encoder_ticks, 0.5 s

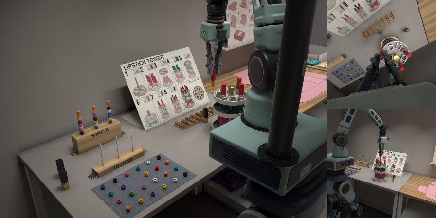R joints 27 17 -2 112 1 52 -15, 407 -205 1009, 0 1 -100, -26 -96 -1, 17. Torso joints 372. Base. Camera -368 711 1408, 69 -58 -43, -65 -76 -3
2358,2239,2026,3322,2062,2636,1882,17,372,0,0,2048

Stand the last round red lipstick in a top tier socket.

2403,2263,2008,3315,2067,2617,1816,0,372,0,0,2048
